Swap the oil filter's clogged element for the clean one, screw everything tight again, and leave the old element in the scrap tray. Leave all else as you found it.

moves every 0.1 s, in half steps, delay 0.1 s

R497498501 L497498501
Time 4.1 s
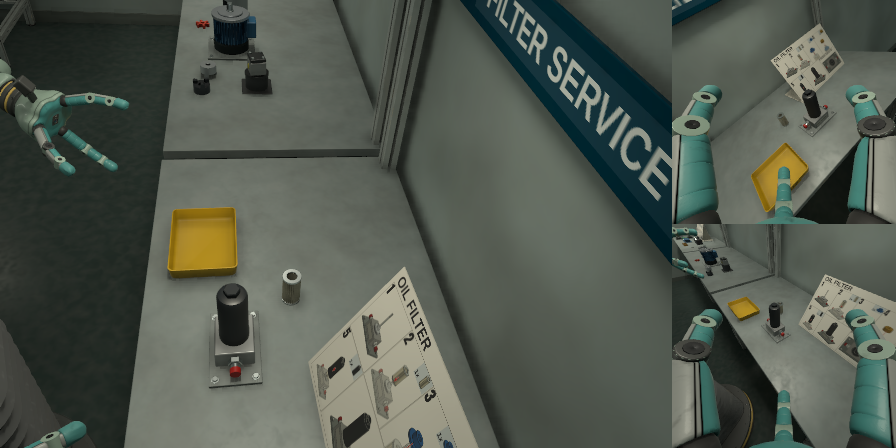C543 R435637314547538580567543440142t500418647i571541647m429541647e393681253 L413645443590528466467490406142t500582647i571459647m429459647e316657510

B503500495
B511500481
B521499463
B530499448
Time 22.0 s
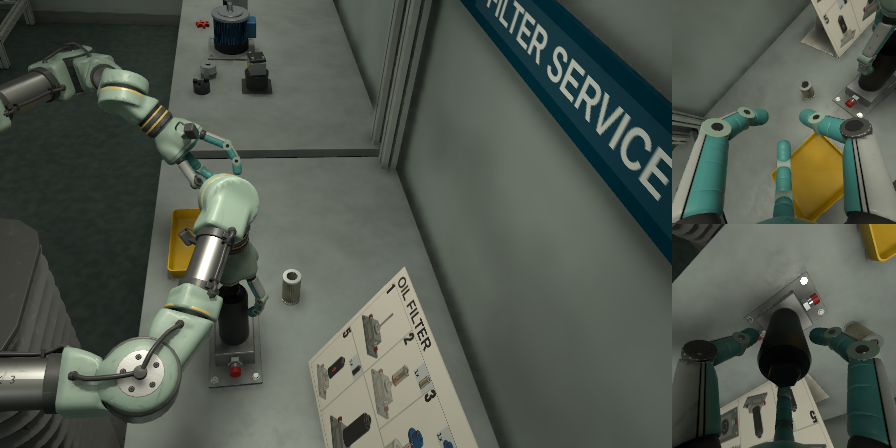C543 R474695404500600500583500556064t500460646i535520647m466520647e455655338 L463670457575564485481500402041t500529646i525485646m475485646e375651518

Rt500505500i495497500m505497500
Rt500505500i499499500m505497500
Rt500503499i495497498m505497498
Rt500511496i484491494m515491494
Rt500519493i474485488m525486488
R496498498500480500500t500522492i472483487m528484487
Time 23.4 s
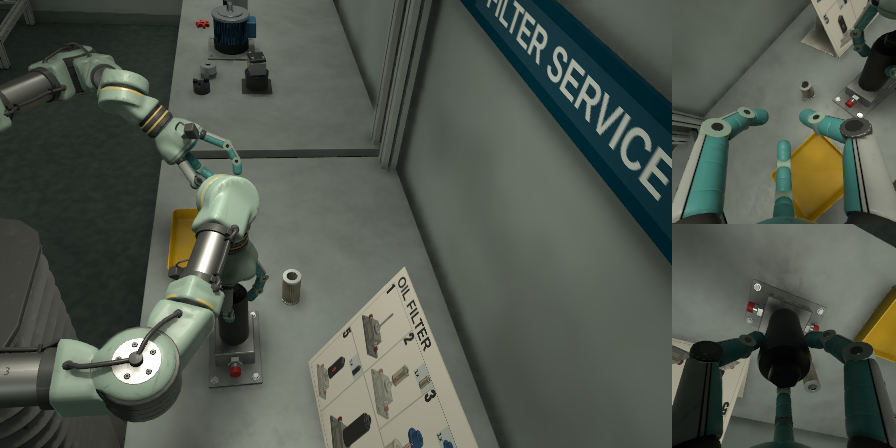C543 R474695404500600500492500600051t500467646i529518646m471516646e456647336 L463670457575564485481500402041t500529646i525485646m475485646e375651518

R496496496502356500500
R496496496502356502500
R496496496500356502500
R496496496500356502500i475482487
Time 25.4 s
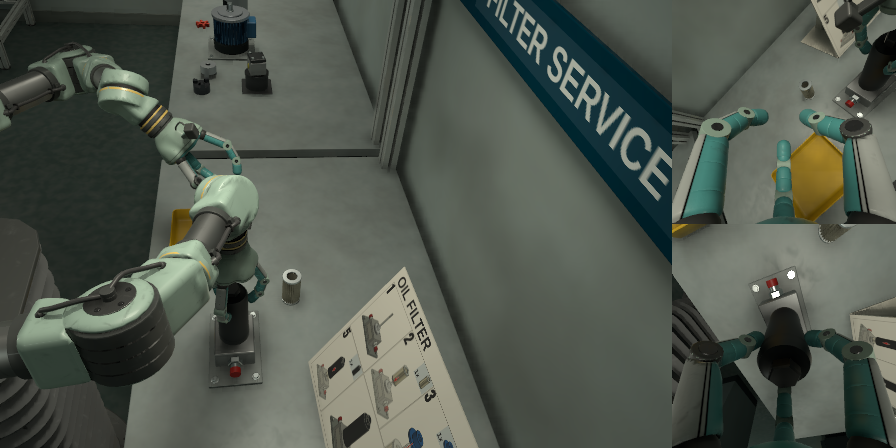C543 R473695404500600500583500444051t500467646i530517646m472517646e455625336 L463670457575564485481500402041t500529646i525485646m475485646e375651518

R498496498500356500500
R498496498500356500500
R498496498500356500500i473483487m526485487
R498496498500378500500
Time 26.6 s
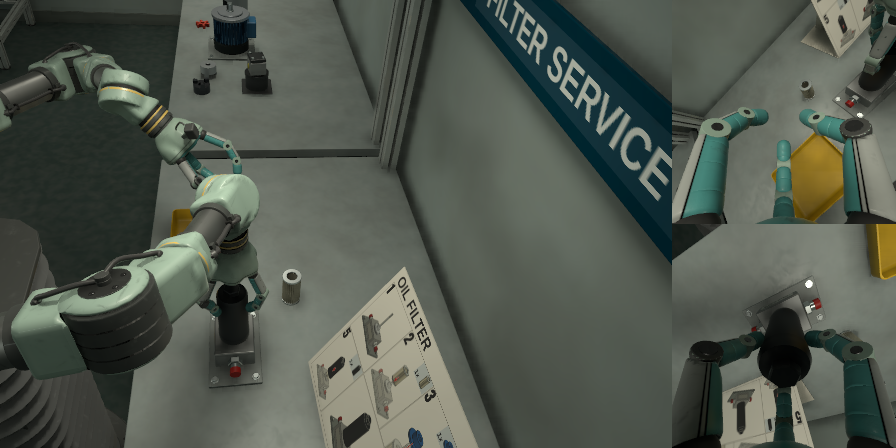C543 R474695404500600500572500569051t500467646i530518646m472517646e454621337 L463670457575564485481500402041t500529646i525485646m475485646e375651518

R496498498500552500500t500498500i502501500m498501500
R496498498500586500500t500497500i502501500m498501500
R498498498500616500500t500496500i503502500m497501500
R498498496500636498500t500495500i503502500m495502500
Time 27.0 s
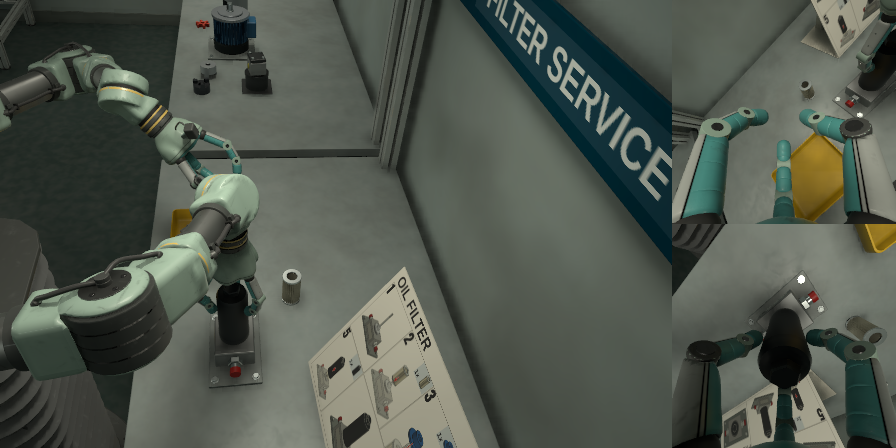C543 R473695404500600500590500543057t500464646i532519647m469519647e454621337 L463670457575564485481500402041t500529646i525485646m475485646e375651518

R500498496500644498500m495502500e504520498
R498498496498646500500m497501500
R498498498500648500500
R498498498500648500500
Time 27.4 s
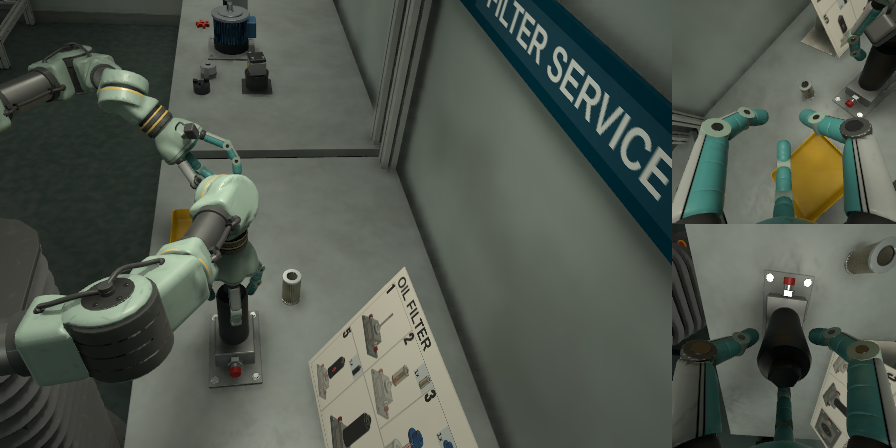C543 R473695404500600500594500465065t500459646i535520647m465520647e455624336 L463670457575564485481500402041t500529646i525485646m475485646e375651518

R498498498500648498500
R498498498498648500500e504528502
R498496498498648500500
R498496498500648500500
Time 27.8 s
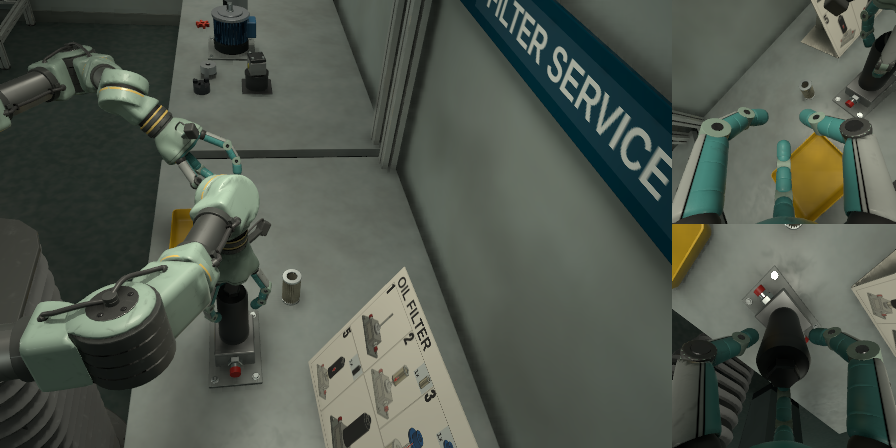C543 R473695404500600500538500407065t500459646i535520647m465520647e455626336 L463670457575564485481500402041t500529646i525485646m475485646e375651518

R498498498500648498500
R496498496498648500500
R496498498498648500500
R498498498498648500500
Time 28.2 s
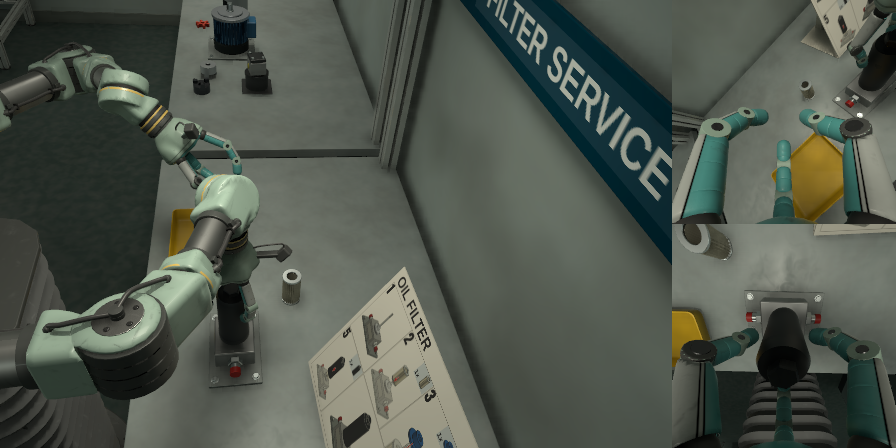C543 R473695404500600500457500410065t500459646i535520647m465520647e456630335 L463670457575564485481500402041t500529646i525485646m475485646e375651518

R498498498498646498500
R498498498498646498500
R496498498500648500500e502532502
R496498498500648500500
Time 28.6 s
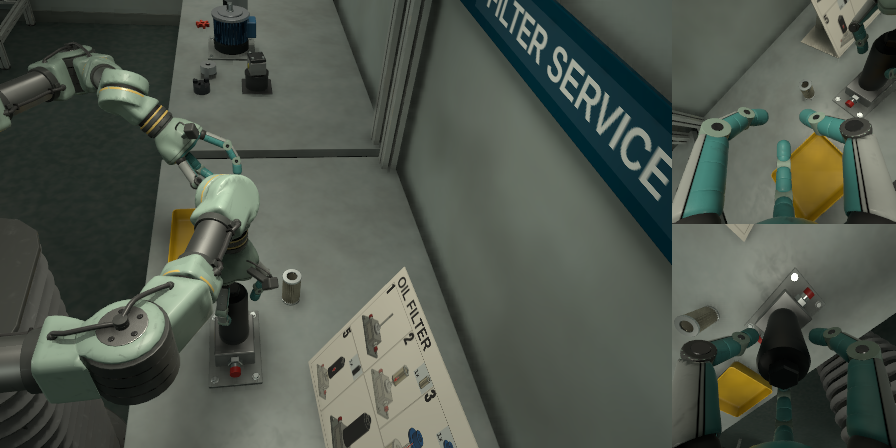C543 R474695404500600500405500470065t500459646i535520647m465520647e456634335 L463670457575564485481500402041t500529646i525485646m475485646e375651518

R496498496500648500500
R498496496498648500500e502534504
R498498498498648500500
R498498498498648500500
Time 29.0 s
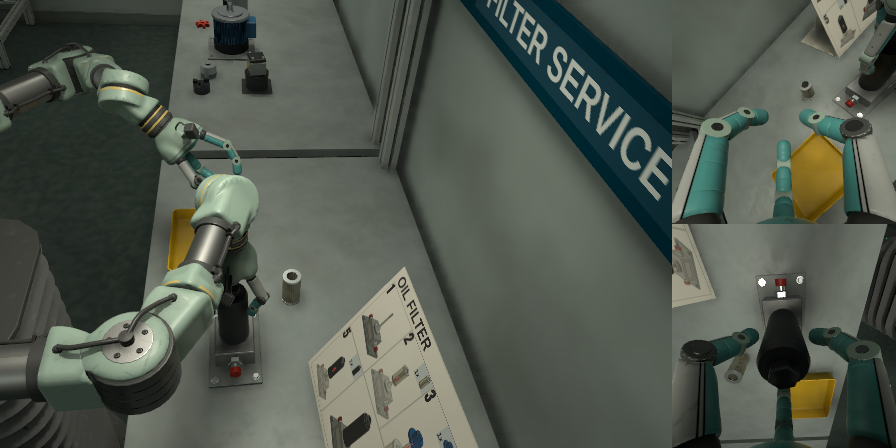C543 R473694404500600500414500551065t500459646i535520647m465520647e456638335 L463670457575564485481500402041t500529646i525485646m475485646e375651518

R498498498498648500500
R498498498498648498500
R498498498498648498500
R496498498500646498500e497540514
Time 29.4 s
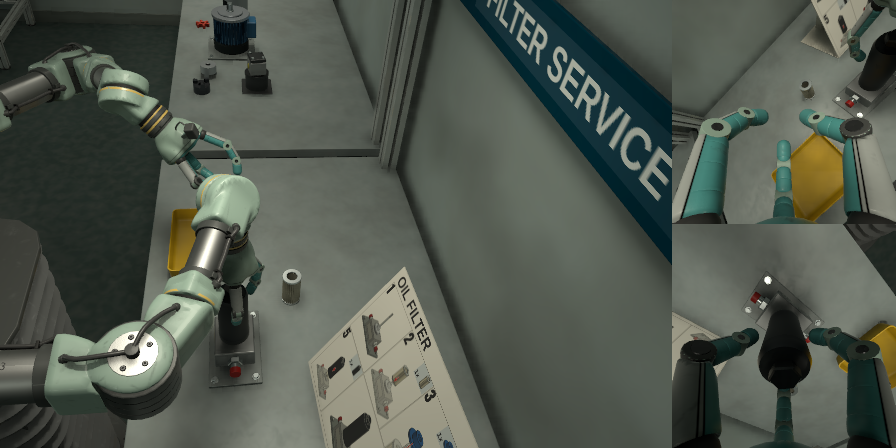C543 R474695404500600500480500598065t500459646i535520647m465520647e456644336 L463670457575564485481500402041t500529646i525485646m475485646e375651518

R496498498500644500500
R496498498500630500500
R498498498500616500500
R498498498498600500500e493536515
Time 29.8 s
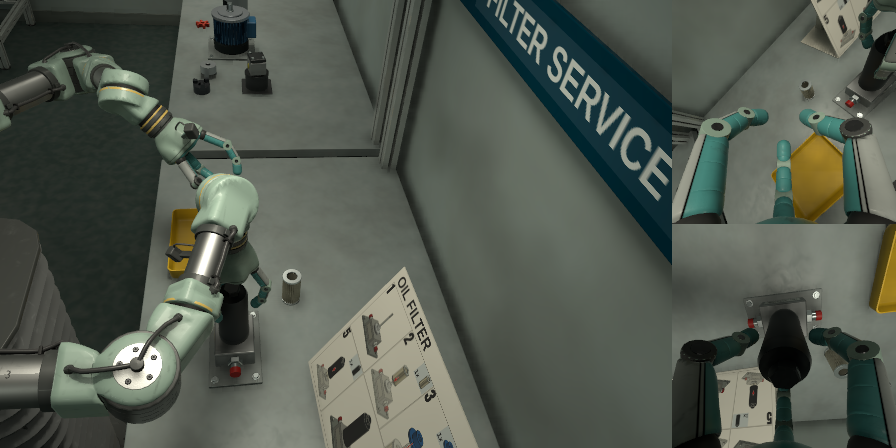C543 R473695404500600500554500584065t500459646i535520647m465520647e456650337 L463670457575564485481500402041t500529646i525485646m475485646e375651518

R498496498500570500500
R498498498500540500500
hold
hold
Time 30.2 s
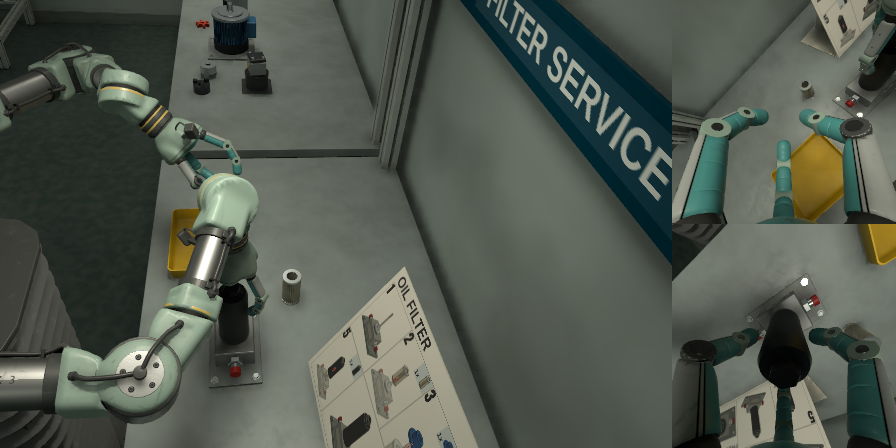C543 R473694404500600500582500557065t500459646i535520647m465520647e455654338 L463670457575564485481500402041t500529646i525485646m475485646e375651518

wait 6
Rt500504500i496497500m504498500
hold
Rt500504500i496497500m504498500
Rt500504500i495498500m504497500
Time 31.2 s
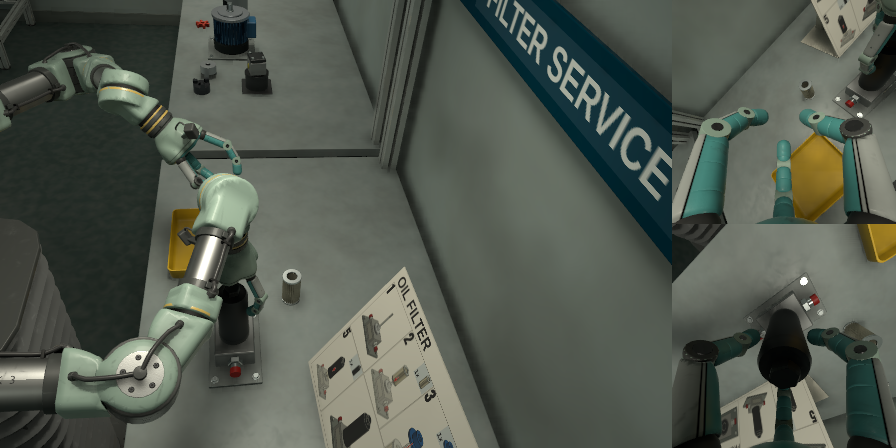C543 R473695404500600500582500557060t500462646i533519647m467519647e455655338 L463670457575564485481500402041t500529646i525485646m475485646e375651518

Rt500504501i495498500m504497500
Rt500504501i500501500m504497500
R498498496500480500500t500506498i491495497m509495497
R498500496500438500500t500514495i480488492m519489492
R498500498500396500500t500521491i471482486m528484486
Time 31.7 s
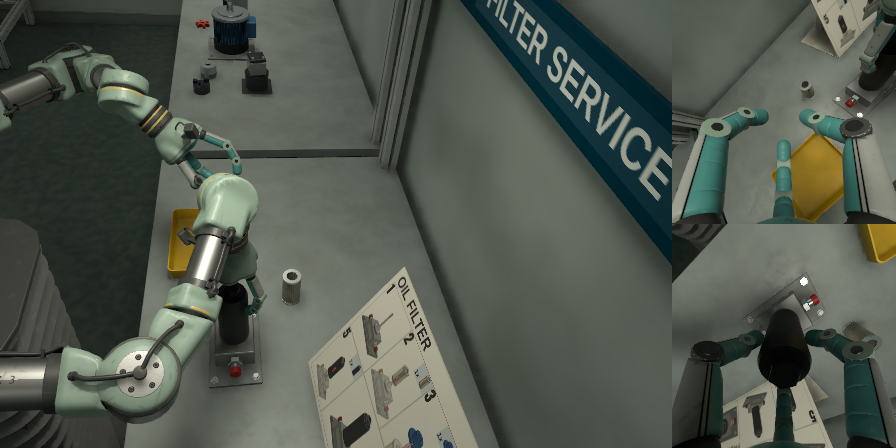C543 R473695404500600500581500558054t500466647i531518647m469517647e455654338 L463670457575564485481500402041t500529646i525485646m475485646e375651518

R496498498502370500500
R496496498502360500500i473483487m527486488
R496496496502358500500m528487488
R498496498502358500500i474482487
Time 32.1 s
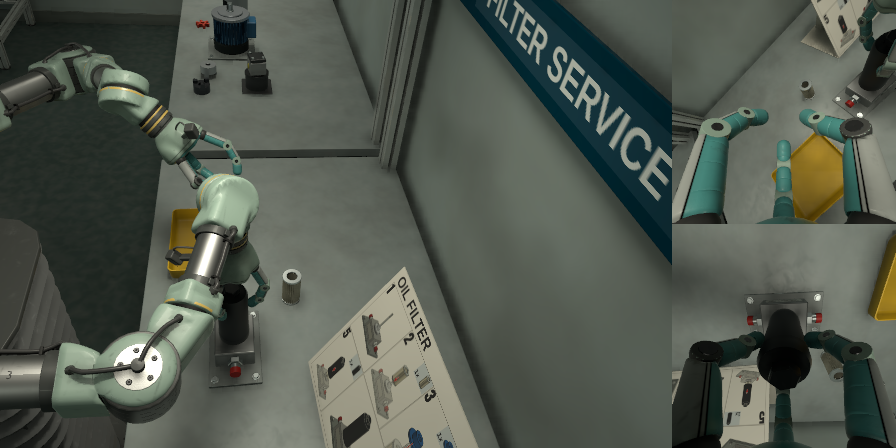C543 R474695404500600500531500595051t500467646i529518646m470516646e456650337 L463670457575564485481500402041t500529646i525485646m475485646e375651518

R498496498502358500500
R496496498502356500500
R496496498500356500500
R496496498500356500500
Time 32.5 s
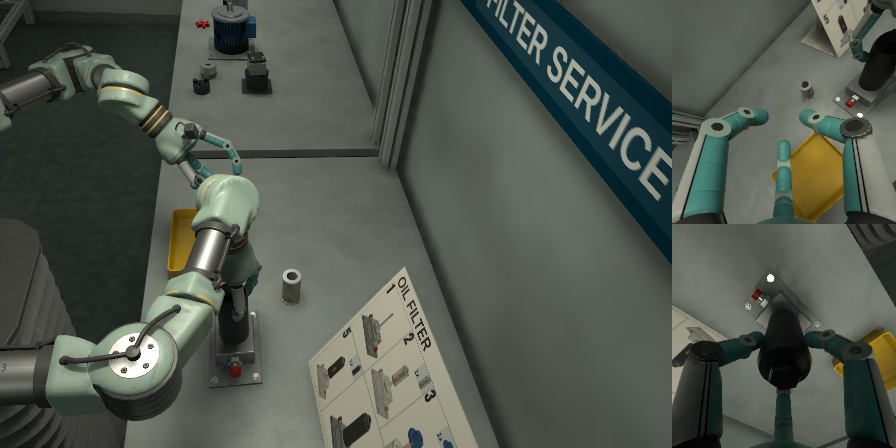C543 R474695404500600500453500588051t500467646i529518646m470516646e456644335 L463670457575564485481500402041t500529646i525485646m475485646e375651518

R496496496500356500500
R496496496502356500500
R496496496502356502500
R496496496502358502500i474482487m528488488
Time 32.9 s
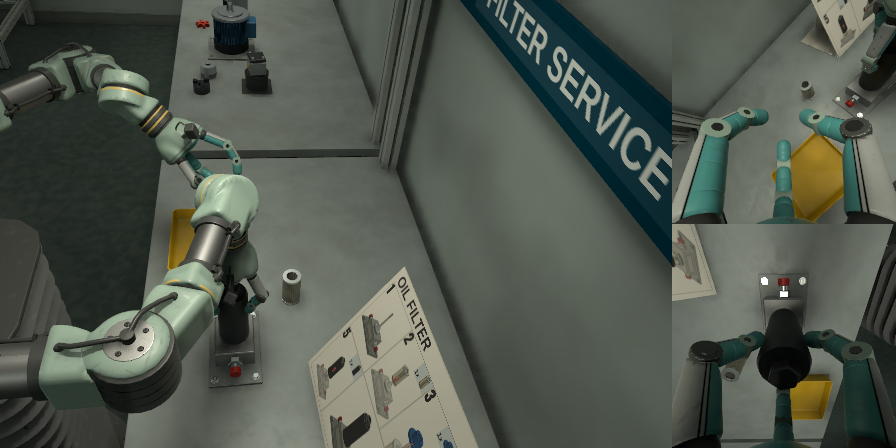C543 R474695404500600500404500527051t500467646i529517646m471516646e456638335 L463670457575564485481500402041t500529646i525485646m475485646e375651518

R496496496500358502500e498480504
R496496496502358500500
R496496496502356500500
R498496496502356500500
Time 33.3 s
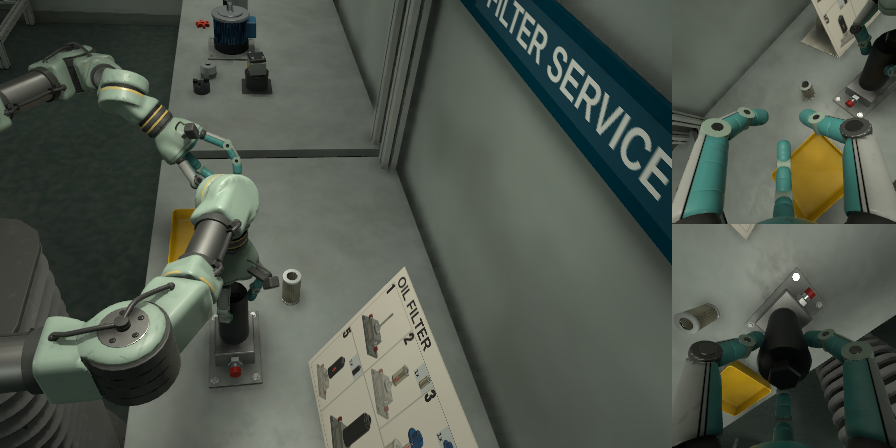C543 R473695404500600500414500450051t500466646i529517646m471516646e456634335 L463670458575564485481500402041t500529646i525485646m475485646e375651518

R498496496500356500500
R498496496500356500500
R498496496500356500500
R498496496502356502500
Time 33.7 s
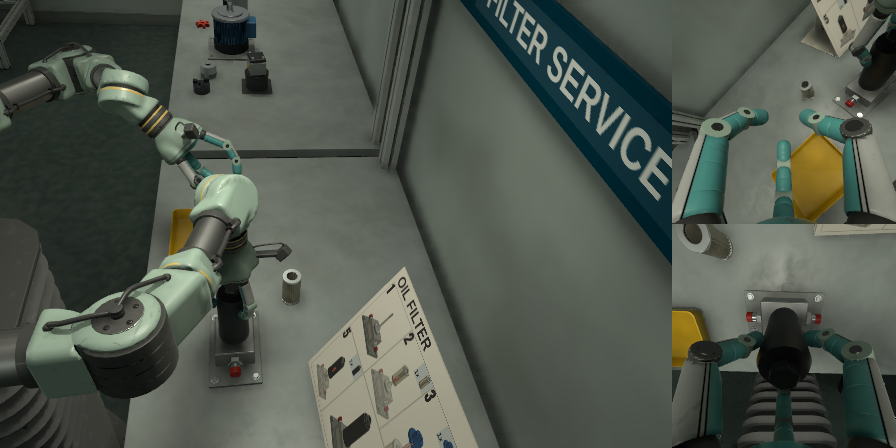C543 R473695404500600500477500403051t500466646i530516646m471516646e456629335 L463670457575564485481500402041t500529646i525485646m475485646e375651518

R498496496502356502500
R498496496500356500500
R498496496500356500500
R498496498500356500500e497492510
